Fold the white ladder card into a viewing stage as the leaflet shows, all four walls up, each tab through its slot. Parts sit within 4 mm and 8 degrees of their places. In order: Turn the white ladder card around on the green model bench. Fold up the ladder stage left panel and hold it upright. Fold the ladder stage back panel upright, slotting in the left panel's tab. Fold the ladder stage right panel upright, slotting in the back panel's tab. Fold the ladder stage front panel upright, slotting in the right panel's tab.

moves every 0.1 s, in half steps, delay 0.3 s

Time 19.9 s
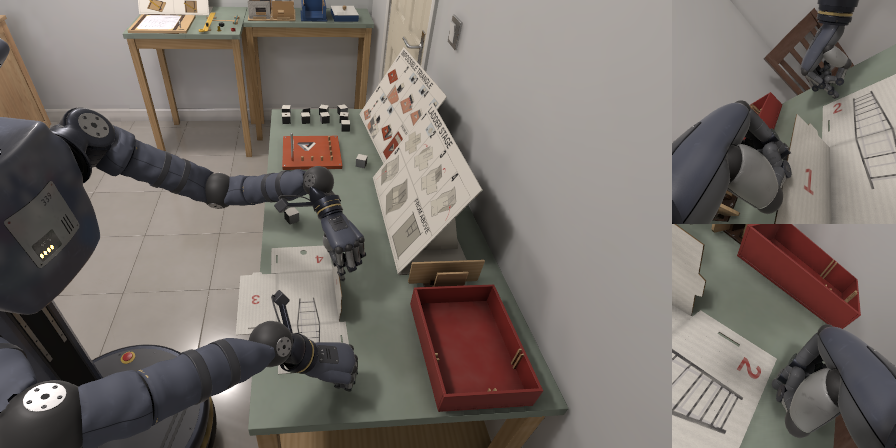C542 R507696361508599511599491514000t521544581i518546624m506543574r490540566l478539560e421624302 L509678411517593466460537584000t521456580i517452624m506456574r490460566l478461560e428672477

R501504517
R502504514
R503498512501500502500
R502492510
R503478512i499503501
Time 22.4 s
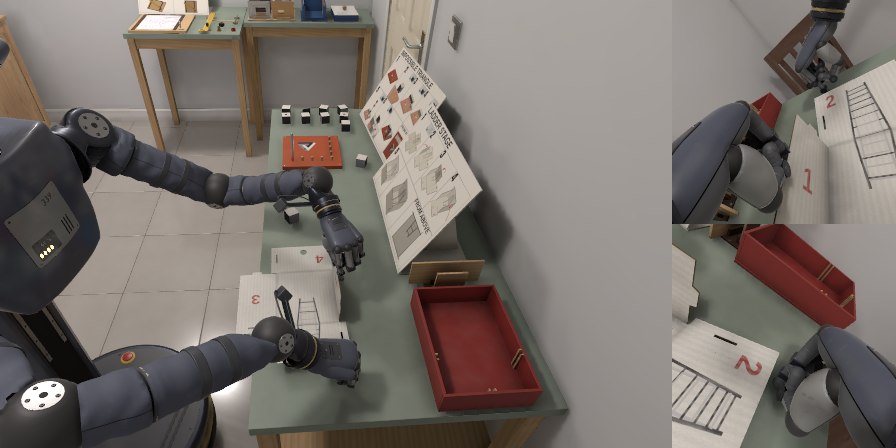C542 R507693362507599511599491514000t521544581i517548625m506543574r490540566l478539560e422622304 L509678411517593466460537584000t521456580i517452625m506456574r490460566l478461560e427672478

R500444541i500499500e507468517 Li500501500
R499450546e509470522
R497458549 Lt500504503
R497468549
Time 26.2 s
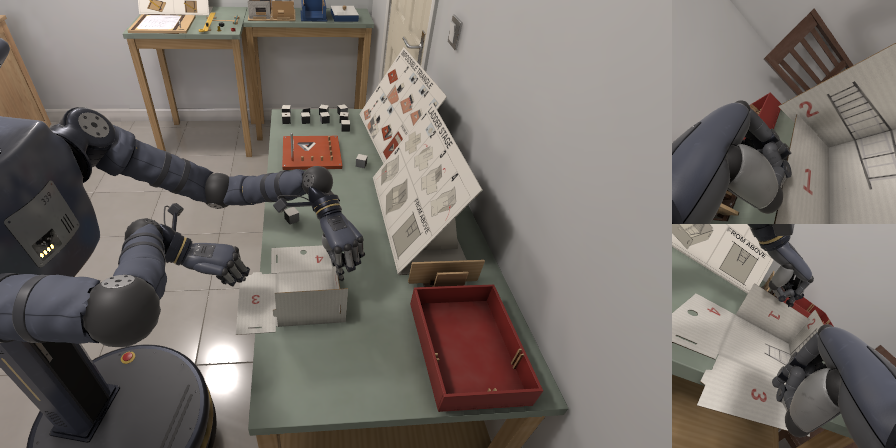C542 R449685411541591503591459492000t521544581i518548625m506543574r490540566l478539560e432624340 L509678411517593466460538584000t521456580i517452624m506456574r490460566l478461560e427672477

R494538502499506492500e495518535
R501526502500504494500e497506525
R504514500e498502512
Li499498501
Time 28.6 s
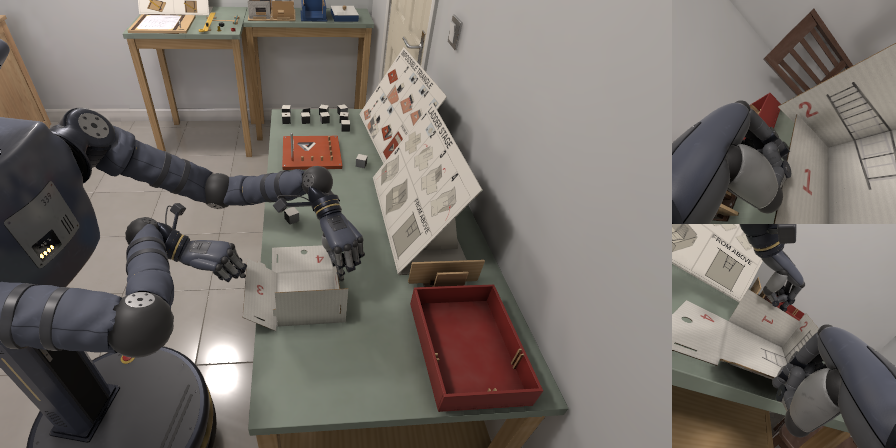C542 R448685413550586498586450486000t521544581i517551625m506543574r490540566l478539560e431635345 L509678411517593466460537584000t521456580i517452625m506456574r490460566l478461560e427672478

R526514505i501494499e502496499
R529482503501500502500e503490486
R524460501i501496499e504486479
R525454503i500499500e503490477
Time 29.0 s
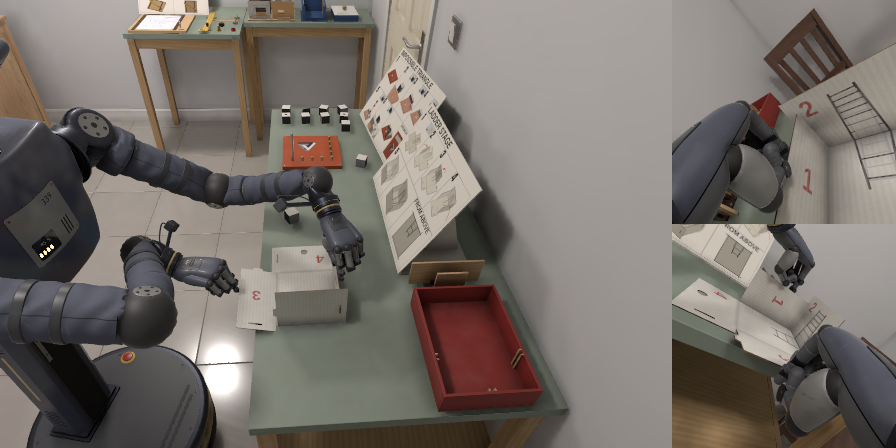C542 R446695413551586498585450486000t521544581i517551625m506543574r490540566l478539560e430637349 L509678411517593466460537584000t521456580i517452625m506456574r490460566l478461560e427672478

R529456503e502492480
R536460504e502488484
R539466505i500502501e502490484
R541474505e501494487
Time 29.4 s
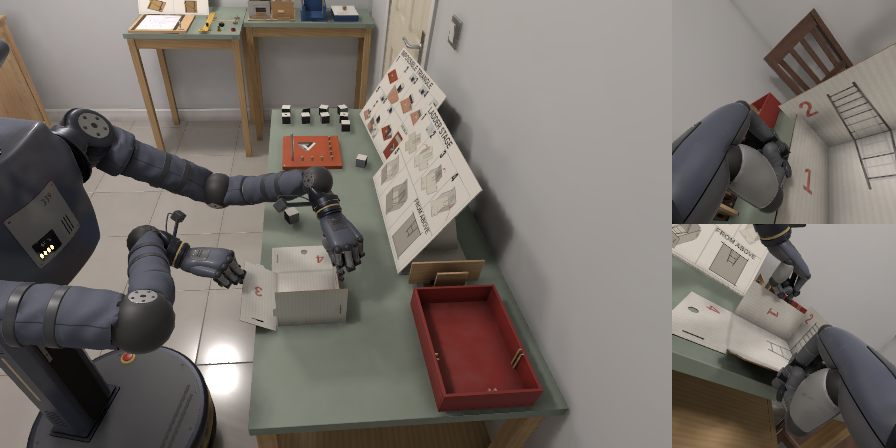C542 R451686414550587498586450486000t521544581i517546624m506543574r490540566l478539560e431635345 L509678411517593466460537584000t521456580i517452625m506456574r490460566l478461560e427672478

R540482503e501496487
R538488504i499502501e501496491
R534492503
R529496503i499502501
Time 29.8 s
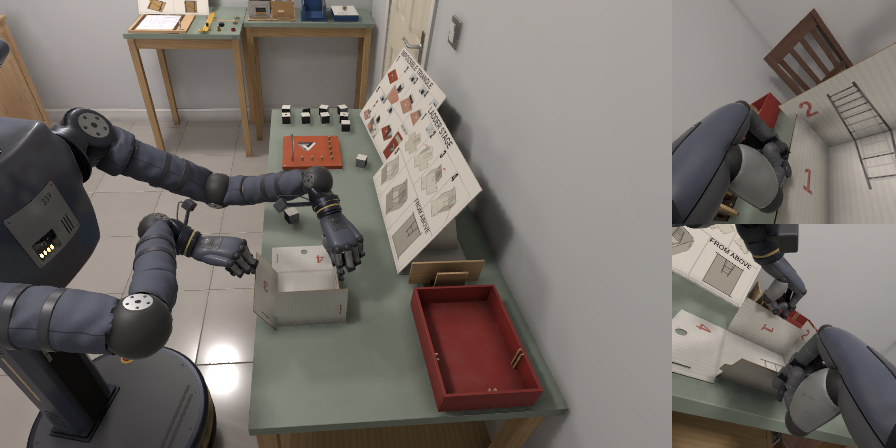C542 R459680415550587498586450486000t521544581i518547624m506543574r490540566l478539560e431633342 L509678411517593466460537584000t521456580i517452625m506456574r490460566l478461560e427672478

R527498502 Lt500505505
R524500501
R522502502
R519502503
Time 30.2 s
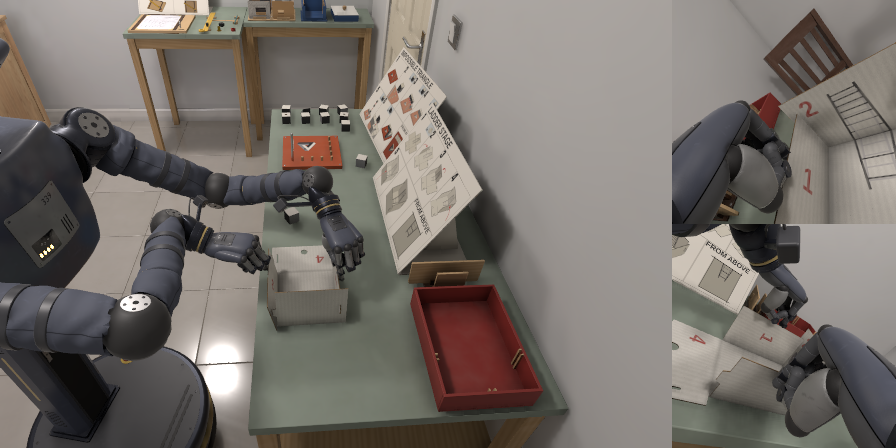C542 R465678415550587498586450486000t521544581i517548624m506543574r490540566l478539560e432632341 L509678411517593466460537584000t521456580i517452625m506456574r490460566l478461560e427672477

R514502503
R512502502
R509504501 Lt499504504
Ri499505502
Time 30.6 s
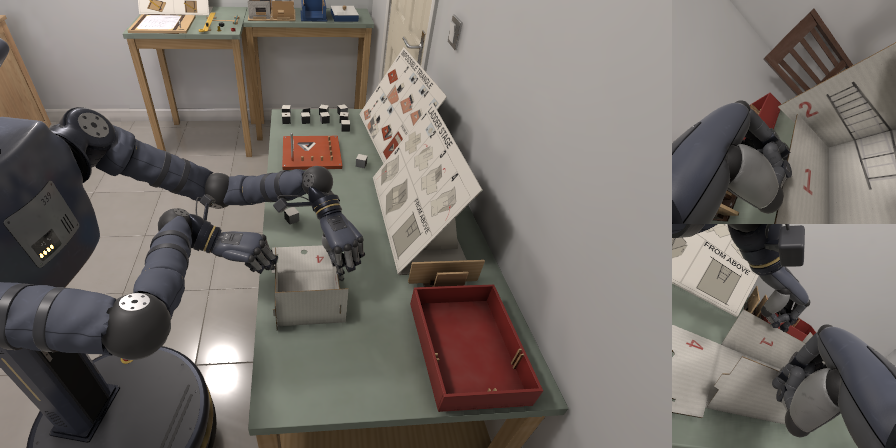C542 R468678415550587498586450486000t521544581i518546624m506543574r490540566l478539560e432631341 L509678411517593467460537584000t521456580i517452625m506456574r490460566l478461560e427672477

Ri499506502
R504504500
R496500500i499506502e499506498
R488494498e498512496 L502522499
R490478498499502503500e500506494 L500506500498498501500
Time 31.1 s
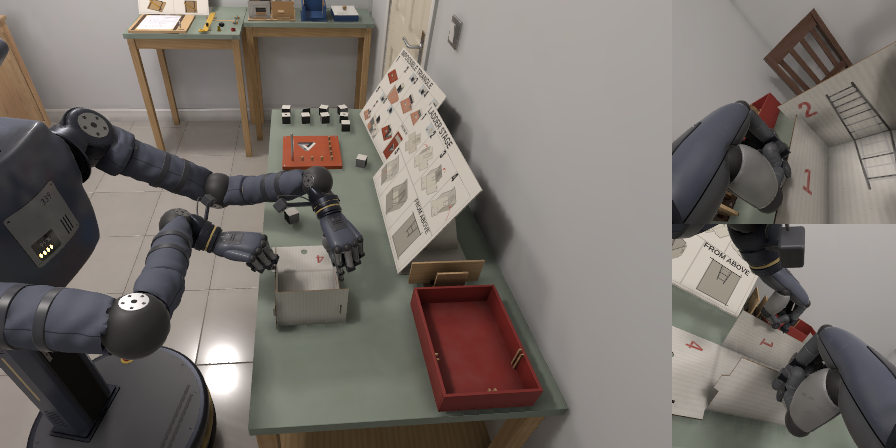C542 R469678415550586499586450486000t521544581i518545624m506543574r490540566l478539560e432631341 L509678411517593466460537584000t521456580i517452625m506456574r490460566l478461560e427672477

R500464496500504504500i500499500e501490497 L499488503496496502500
R521454476499504507500i500497499e503458477 L492466516494496500500
R533450454497504508500e504420457 L478454535493496499500t500500499
R543454432499506507500e497402445 L458476556495494498500t500497497
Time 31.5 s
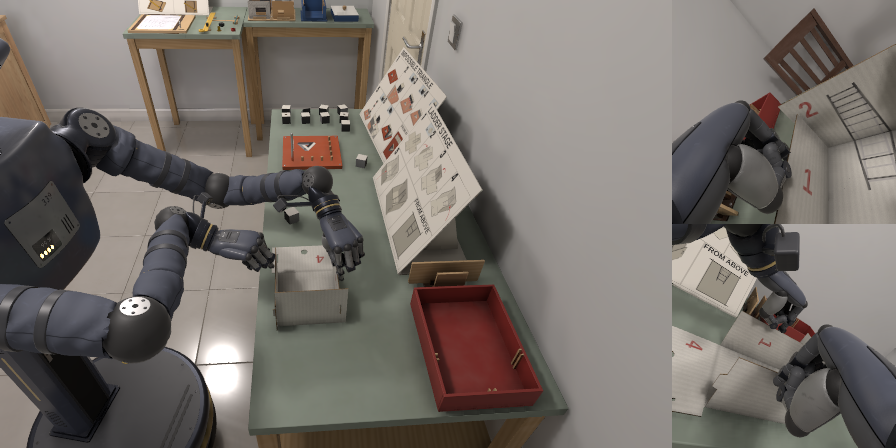C542 R467674415549587498586451485000t521544581i517551625m506543574r490540566l478539560e432631340 L508678411516593466460537583000t521457582i517452625m506456574r490460566l478461560e427672478

R551468420499506507500e488416436 L446508572496494500500t501497497
R553484419499506507500 L442526580496496500500t501498498
R548500428497506508500 L442534580496496502500
R537518448497506508500 L444536579496496502500
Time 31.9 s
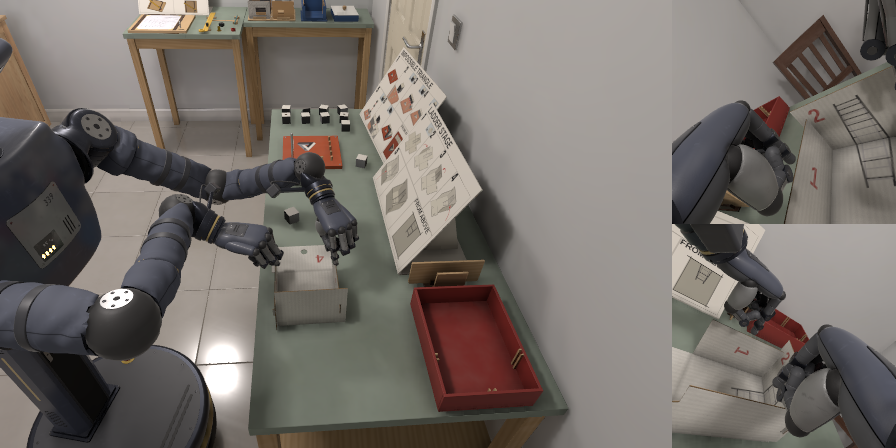C542 R475664403544589495588455482000t521544581i517548625m506543574r490540566l478539560e431613329 L502672420519591463456541580000t520457582i517452624m506456574r490460566l478461560e419675488

R522534469499506507500 L443540578496496500500
R510536487500504506500 L443544578496496500500
R503530497500502504500 L446546574496496502500
R500524500 L453544565496496502500
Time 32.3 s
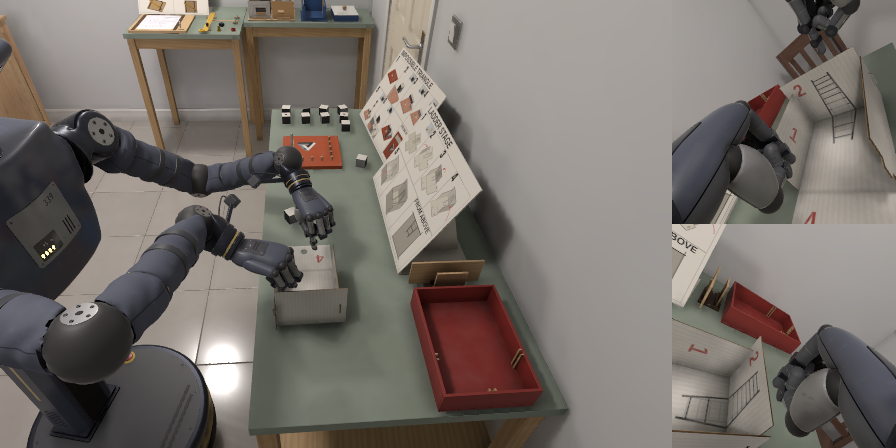C542 R484666390539592492590461479000t521544581i517548625m506543574r490540566l478539560e429613321 L490679438520590461454543577000t521456581i517452624m506456574r490460566l478461560e401680501

R499518503 L461542553496496500500
R499516503 L471542540496496500500
R500520500t500499500 L481540527496496502500
L491534515496496502500
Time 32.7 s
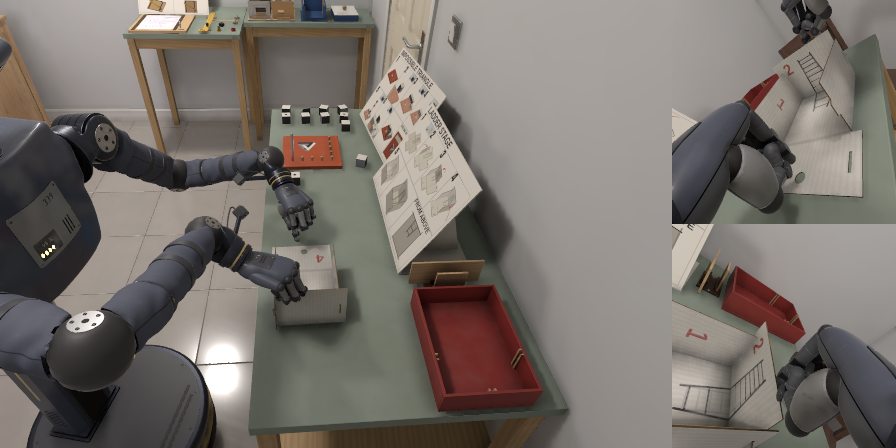C542 R485672389536593491590463478000t521545580i517548625m506543574r490540566l478539560e429616322 L479689453522589459451546574000t521456581i517452624m506456574r490460566l478461560e384682508

R502520499 L500526504
L504514500
Rt500497501i500499500 L504506498
Rt501497502
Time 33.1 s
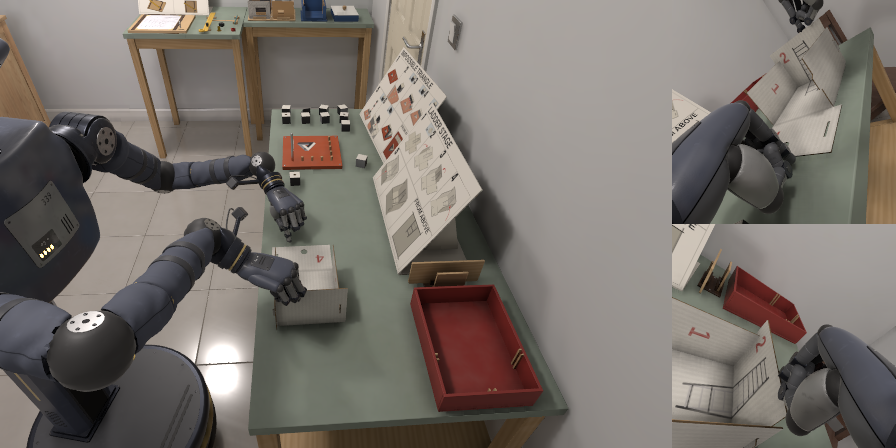C542 R484672389536593492590463478000t521546579i517548625m506543574r490540566l478539560e429616322 L474696458523587457449549571000t521456581i517452624m506456574r490460566l478461560e378684506

Li500499500
Rt501496502
L500502494
Rt500496502 L499502487i500498501
Rt500496502 L500502485i499497501
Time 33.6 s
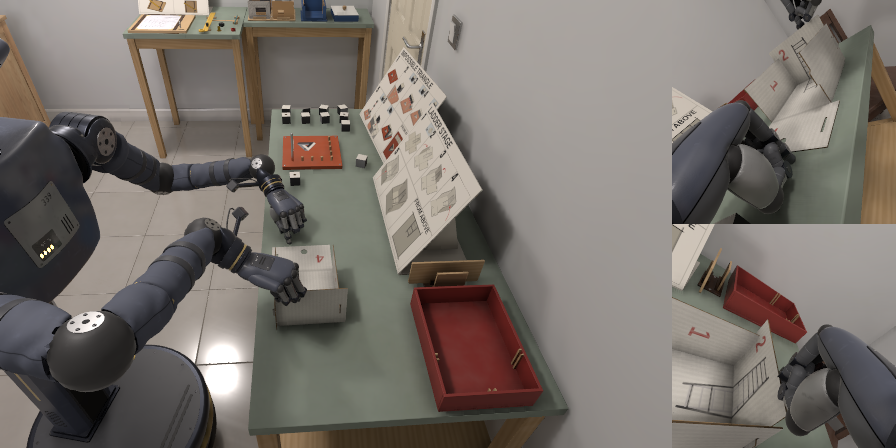C542 R484672389536593492590463478000t521546579i517548625m506543574r490540566l478539560e429616322 L475697458523587457449549571000t521456581i517452624m506456574r490460566l478461560e378684506

L502502484i500499501
L504498488i500501500
Rt500496502 L501494491i500498501
Rt500495503 L501484491
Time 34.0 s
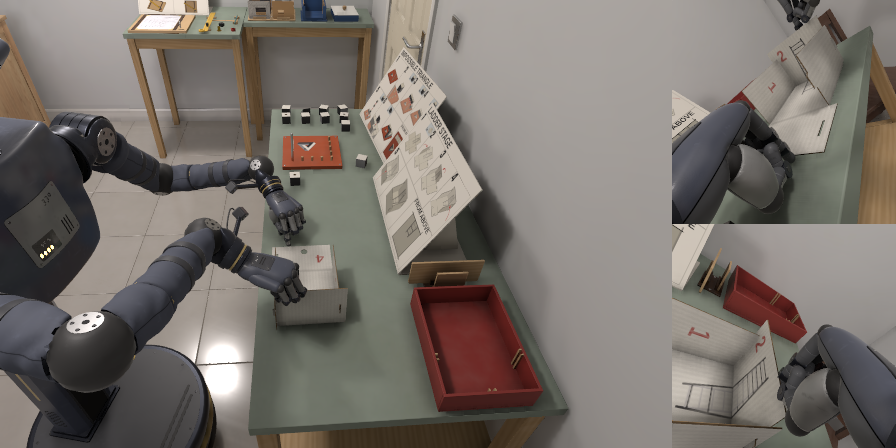C542 R484672389536593492590463478000t521545580i517547624m506543574r490540566l478539560e429616322 L474697456523587457449548571000t521456581i517453624m506456574r490460566l478461560e378685506

L501474491i499495502
Rt501495503i500501500 L503462486e512496502
L504454479i499493502
L505446465
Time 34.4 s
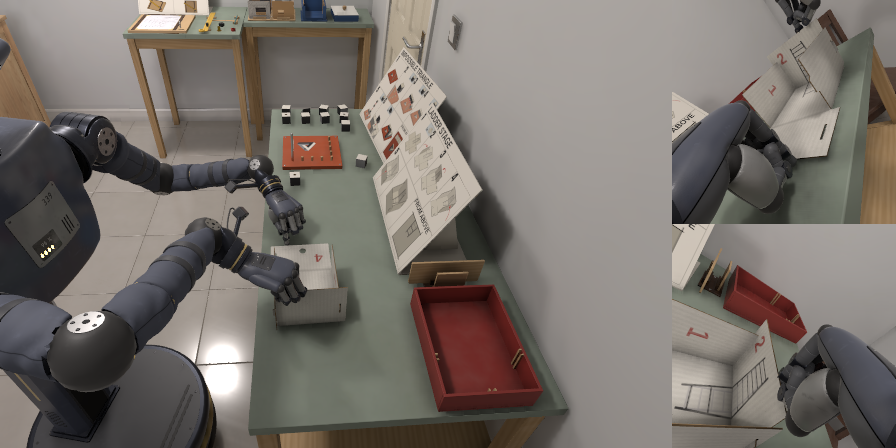C542 R484672389536593492590463478000t521545580i517547624m506543574r490540566l478539560e429616322 L474694455523587457449548571000t521456581i518457623m506456574r490460566l478461560e379684507

Ri500502501 L504450464
L501488497
Ri499503501 L499534539i498492503
Ri499501500 L498566548i498493502
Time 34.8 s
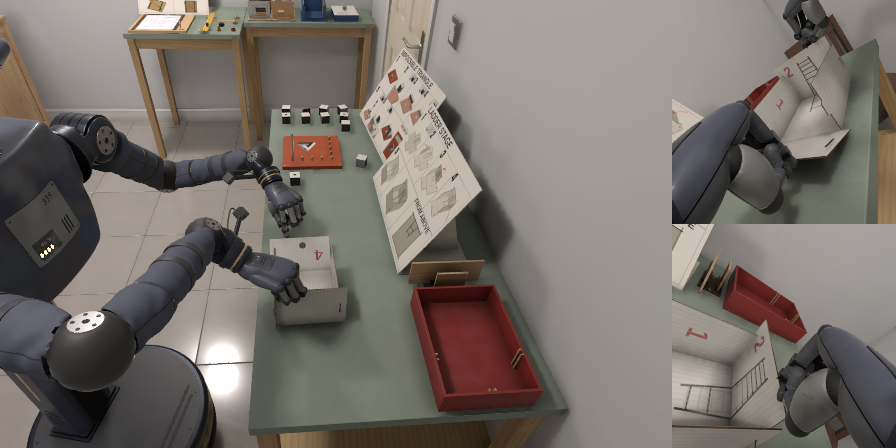C542 R485672389536593492590463478000t521544580i518546624m506543574r490540566l478539560e429616322 L475683451523587457449548571000t521457581i518458623m506456574r490460566l478461560e384682508

Rt500495503 L500574532i499497501
Ri500499500 L504550500i500499500
Rt500495503 L505514476i500501500
L505482474i500501500
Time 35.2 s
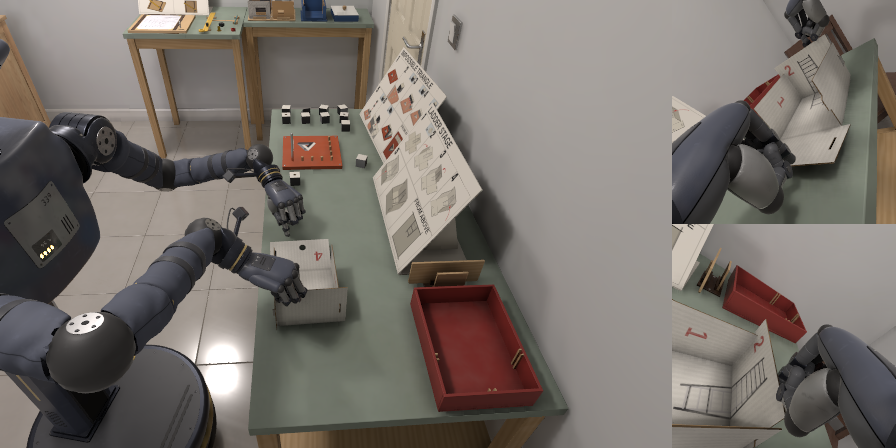C542 R484672389536593492590463478000t521544580i517548625m506543574r490540566l478539560e429616321 L474691457523587457449549571000t521456581i517452625m506456574r490460566l478461560e378684507

L504460479i500501500
L505454474i500498501
Rt500495503 L506454472
L506458467
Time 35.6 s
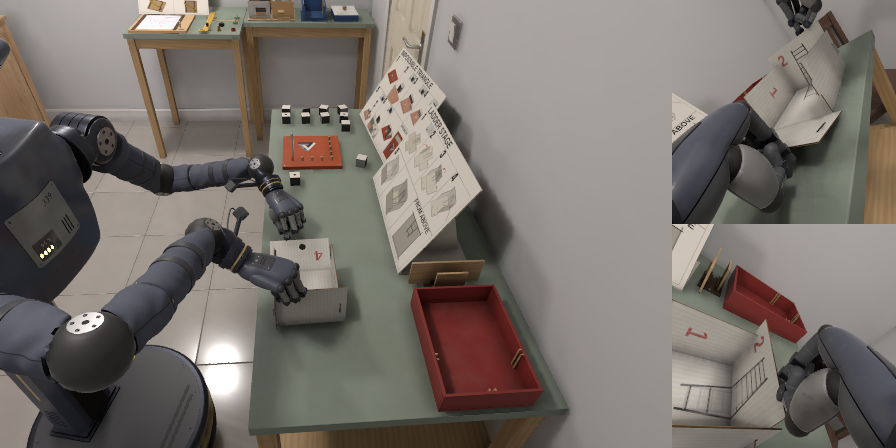C542 R484672389536593492590463478000t521544580i517548625m506543574r490540566l478539560e429616322 L474692454523587457449549571000t521456581i517453624m506456574r490460566l478461560e380684506

L505466465i499498501
L507474465
L507480465
L505486465
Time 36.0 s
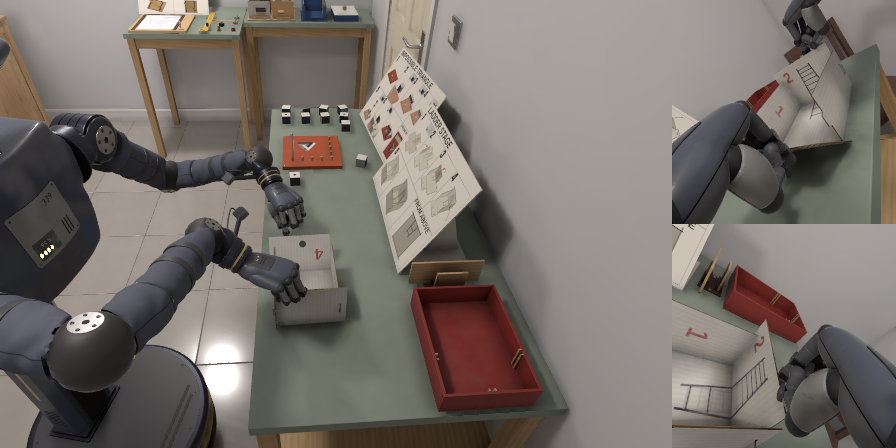C542 R484672389536593492590463478000t521544580i517548624m506543574r490540566l478539560e429616322 L475683447523587457449548571000t521456581i518453624m506456574r490460566l478461560e385682507

Rt500495504 L506492467i499498501
L506496472
L505498476
Rt500494504 L505500481
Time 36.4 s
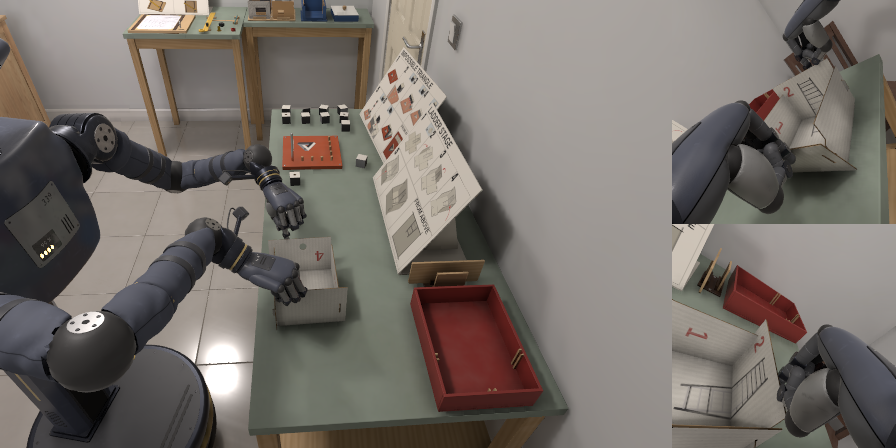C542 R484672389536593492590463478000t521544580i517548624m506543574r490540566l478539560e429616322 L476678439523587457449548571000t521456581i517452624m506456574r490460566l478461560e390682505

L504500483
L505502485
L503502486i499497501
hold
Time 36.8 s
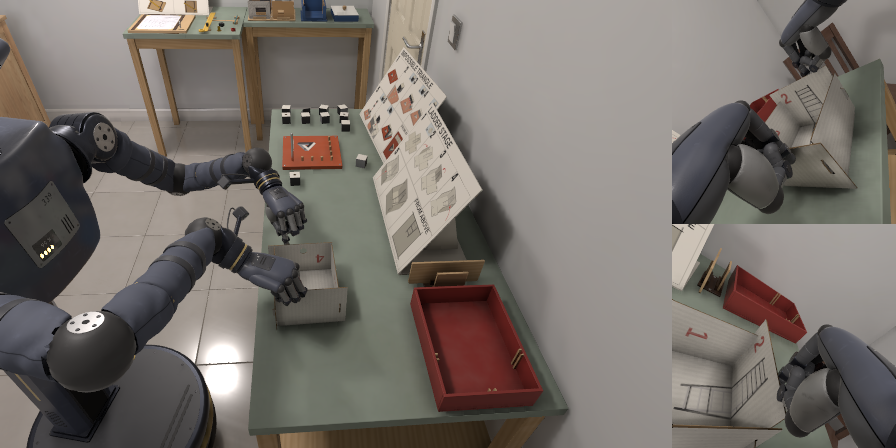C542 R484672389536593492590463478000t521544580i517548624m506543574r490540566l478539560e429616322 L476678434523587457449548571000t521456581i517453624m506456574r490460566l478461560e392683503

Li499495502
Li499493502
Li498492503
hold
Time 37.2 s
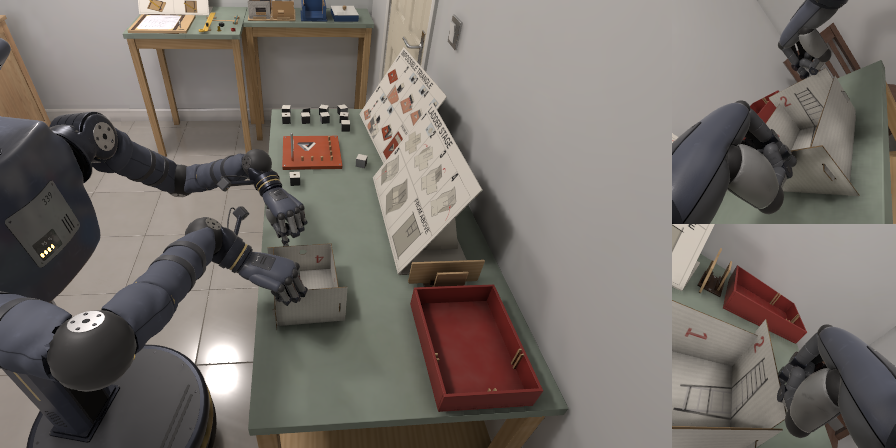C542 R485672389536593492590463478000t521544580i517548624m506543574r490540566l478539560e429616322 L476677433523587457449549571000t521456581i518457623m506456574r490460566l478461560e392683503

R500516500 L502502504
R500510500 L501496513i498491503
R498498501 L501482513i498492503
R496482502 L501470508i499494502
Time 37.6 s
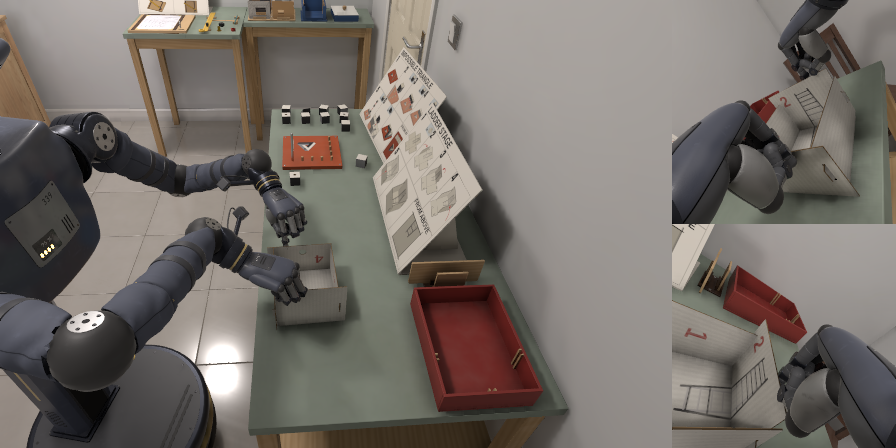C542 R485672389536593492590463478000t521544580i517548624m506543574r490540566l478539560e429616322 L476677433523587457449549571000t521456581i518457623m506456574r490460566l478461560e392683503

R497460497 L499456513i499496501
R495444489t500501498 L495446524i500502499e514482514
R487446473t500503497 L491444536i501505499
R476454458 L491446545
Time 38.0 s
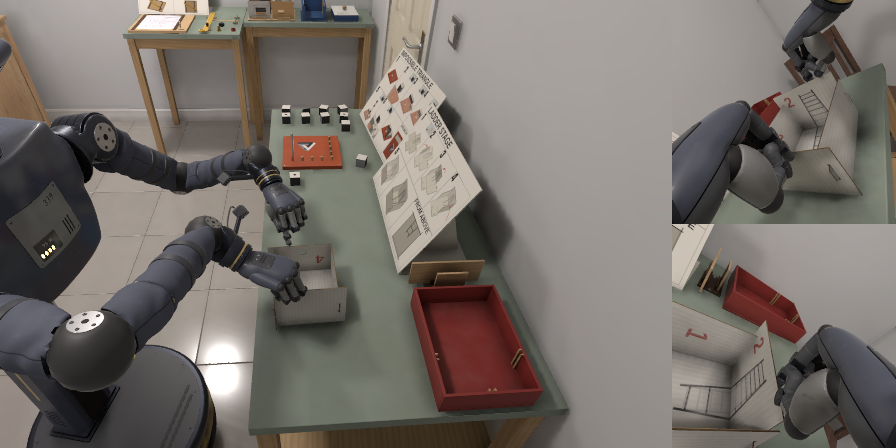C542 R484669389535593491590464478000t521541584i517548624m506543574r490540566l478539560e429613321 L477672435522587457449548571000t521456581i516447626m506456574r490460566l478461560e394680505

R476462452 L491452547
R478468457 L493460540
R484474466 L496466532
R487480473 L495474526
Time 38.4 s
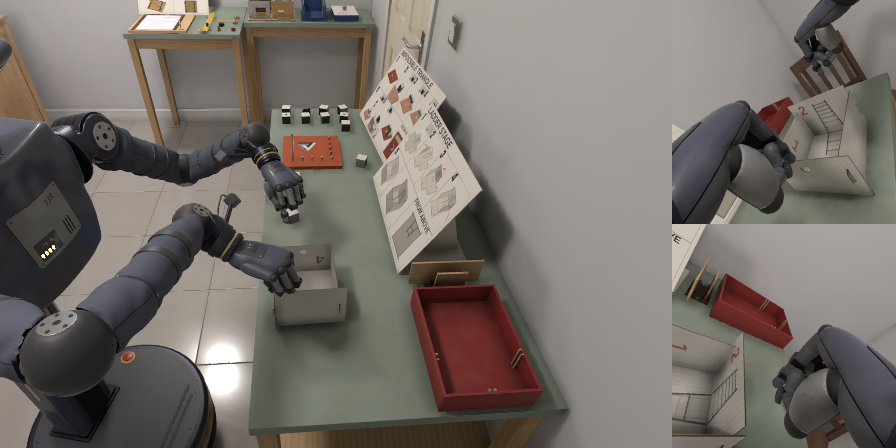C542 R481658382536593491590463478000t521543581i517548624m506543574r490540566l478539560e425607312 L475660444523587457449549571000t521456581i517452625m506456574r490460566l478461560e395675510

R492490486 L497486514
hold
R500500500
hold
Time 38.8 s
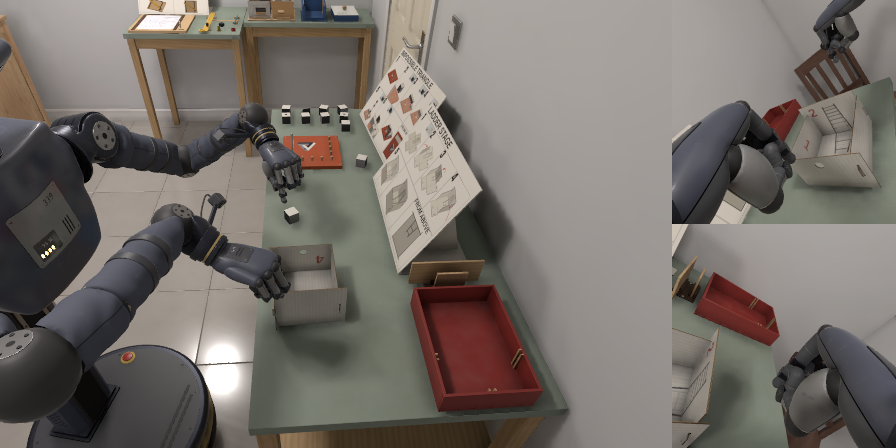C542 R477653375536593491590463478000t521544581i517548624m506543574r490540566l478539560e421604306 L474653450523587457449549571000t521456581i517452625m506456574r490460566l478461560e395672513

L500500500
hold
L497498499
R497500499 L496496500
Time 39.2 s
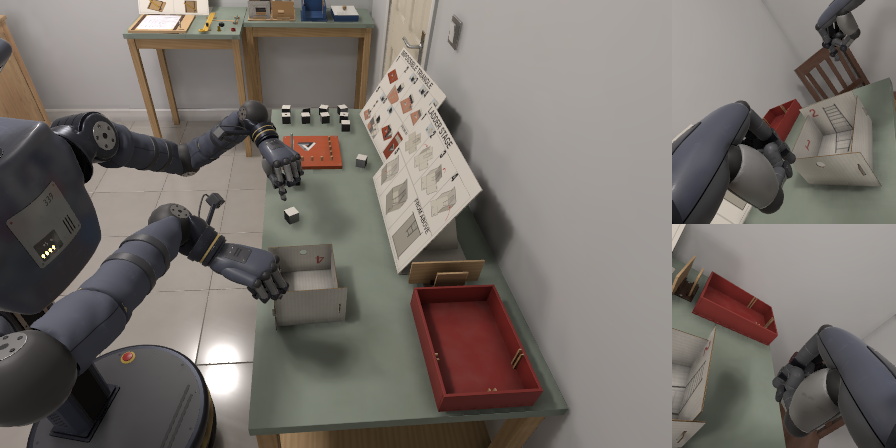C542 R477653375536593491590463478000t521544581i517548624m506543574r490540566l478539560e421604306 L474653451523587457449548571000t521456581i517452625m506456574r490460566l478461560e395672513

hold
R497498499
hold
hold
hold
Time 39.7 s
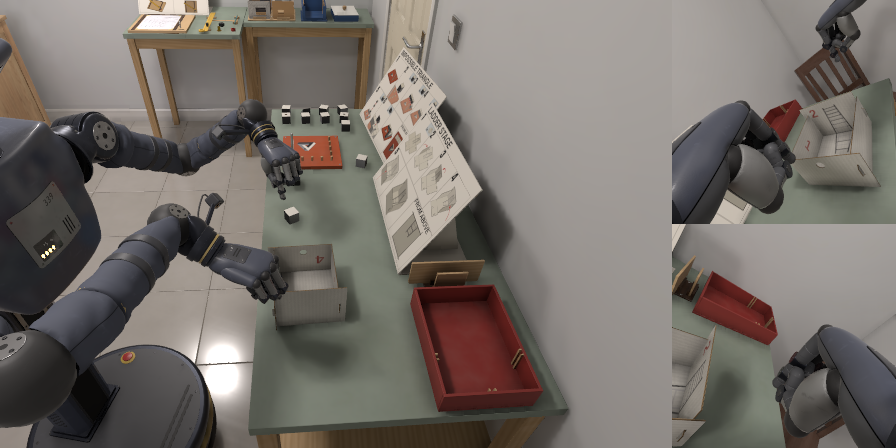C542 R477653375536593491590463478000t521544581i517548624m506543574r490540566l478539560e421604306 L473653451523587457449548571000t521456581i517452625m506456574r490460566l478461560e395672513

Lt499499505i499494502m500500502
Lt498504523i499477505m499497518r500501509l501501503
Lt496525540i500460503m498478540r499495532l501503520
Lt495548537i502452498m498456545r497463552l498481543
Lt496550519i503469497m499447531r499437543l492447542
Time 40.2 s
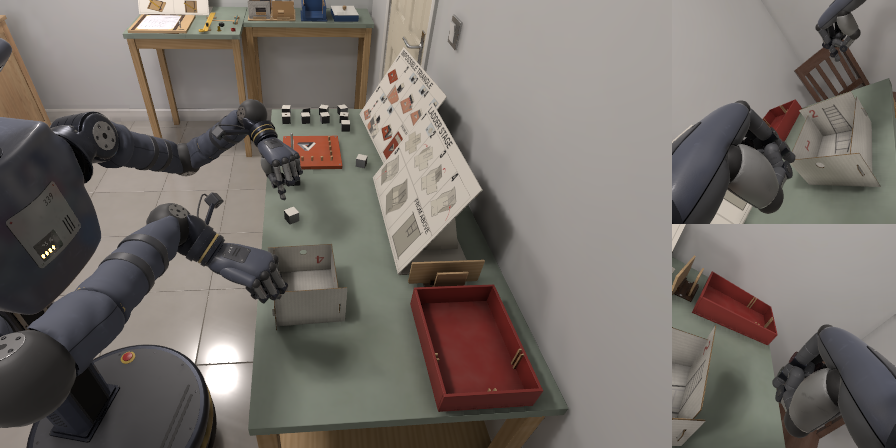C542 R477653375536593491590463478000t521544581i517548624m506543574r490540566l478539560e421604306 L473653451523587457449548571000t521456589i516444627m506457580r490461568l478462561e395672513

Lt498531502i504482496m500459511r498440520l493435520
Lt499514497i503493498m500478501r498469502l497457500
Lm500491499r499489498l501482494
Lr500496499l501493496
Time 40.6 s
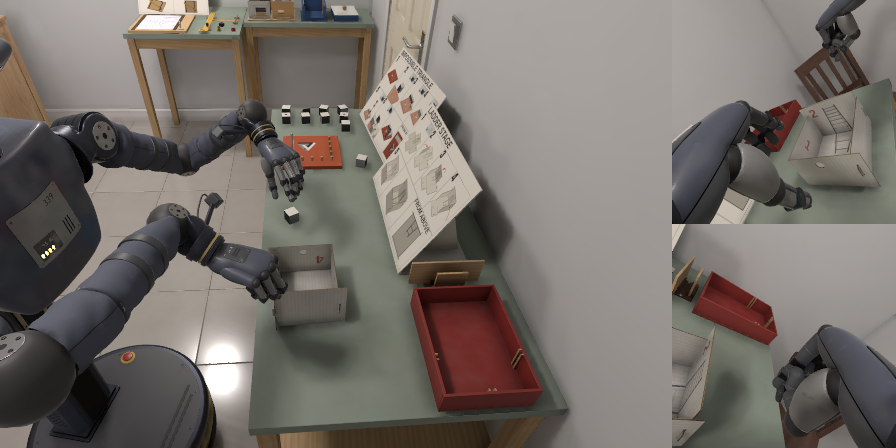C542 R477653375536593491590463478000t521544581i517548624m506543574r490540566l478539560e421604306 L473653451523587457449548571091t515507625i519398626m504403626r488405623l472416610e395672513

hold
Rt499501505i499506502m500500503 Lr500499500
R500500500t498495524i499523504m499503518r500498509l501499503
Rt496473541i500537504m498522541r498507535l501497520
Rt495449535i502544499m498544544r497533552l497519543
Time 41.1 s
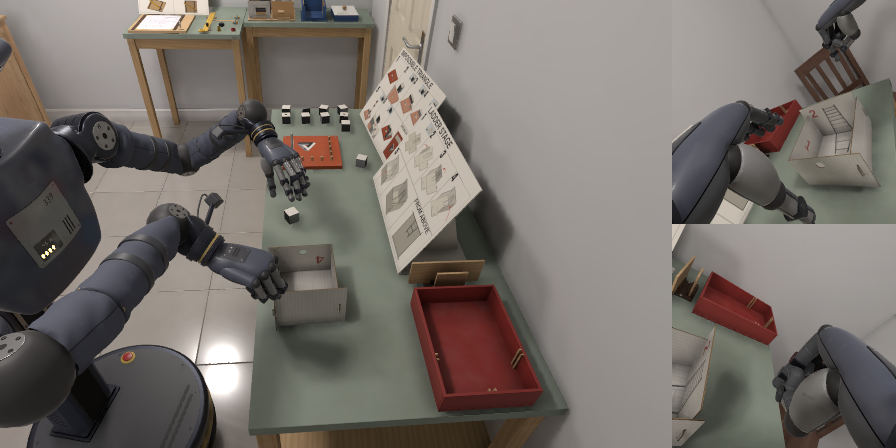C542 R477653375536593491590463478000t521544581i517548625m506543574r490540566l478539560e421604306 L473653451523587457449548571096t515512623i521394624m504394625r488393621l473398603e395672513

Rt496453518i503532497m499553531r495560543l494554541
Rt498470502i504521495m500537510r498553520l492563520
Rt499487498m500521500r501530502l497543500
Rm500511499r502515498l500520494
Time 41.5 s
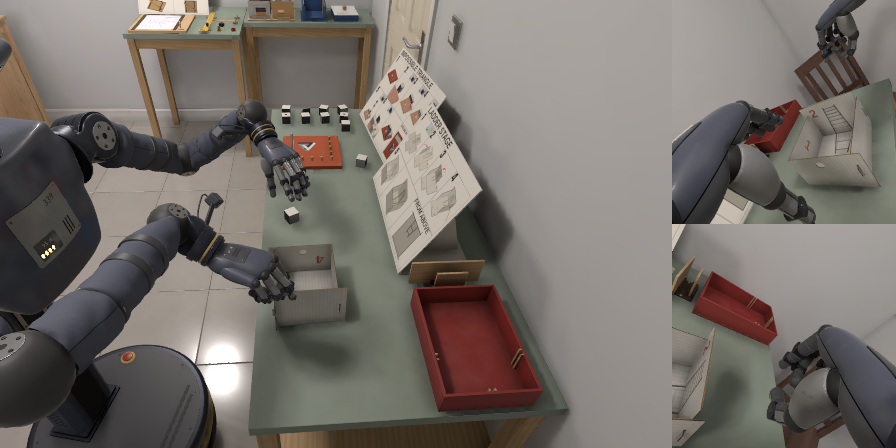C542 R477653375536593491590463478058t516509624i517591628m504574621r487557613l476545596e421604306 L473653451523587457449548571096t515512623i521394624m504394625r487393621l473398603e395672513

Rr501509498
Rr500506499
Rl500502499
hold
